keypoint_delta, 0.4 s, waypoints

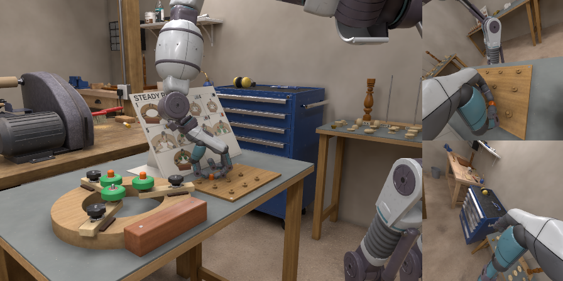R 533 -200 1515, 0 100 0, -5 0 100, 119, tips 21 -14 152, 30 130 154, 6 130 155. L 2 362 969, 0 100 1, -100 0 -6, 4, tips 24 -39 134, 27 -72 136, 9 -54 93. Base. Camera 373, 0 24 97, 100 0 0

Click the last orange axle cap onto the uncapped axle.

R500500500500500500500500500m500500500 L500500500504501500495501500t500497498i500502498m500500495 B500500500
